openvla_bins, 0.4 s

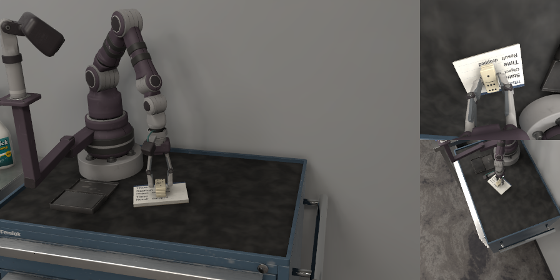R -118 94 1177, 2 92 39, -99 7 -11, 32. Camera 581, -2 -92 -39

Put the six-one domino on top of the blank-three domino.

128 122 126 128 128 128 122
